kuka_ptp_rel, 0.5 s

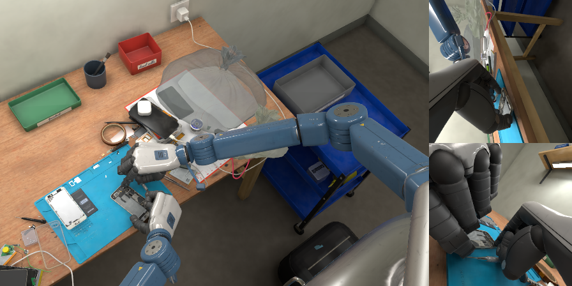R joints 55 26 -91 78 11 9 48, 749 126 19, 25 55 -80, 34 72 61, 0, tips 29 62 114, 24 70 178, 9 62 106, -14 57 94, -31 55 85. L joints 30 48 -72 118 -7 -42 1, 639 126 19, 73 20 -66, -26 96 0, 38, tips 19 -24 177, 20 -105 178, 9 -62 94, -14 -59 84, -30 -58 76. Torso joints 419. Camera 178 408 1323, 35 -40 -85, -59 -79 13

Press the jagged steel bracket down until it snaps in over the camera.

R: PTP_REL {A1 2.33, A2 1.41, A3 -0.49, A4 5.67, A5 3.22, A6 -8.79, A7 3.73}
R: SET_index({index_x 0.0, index_y -0.9, index_z 0.0})
L: PTP_REL {A1 -0.15, A2 0.04, A3 0.04, A4 0.22, A5 -0.25, A6 -0.11, A7 0.05}
L: GRIP(22.9)
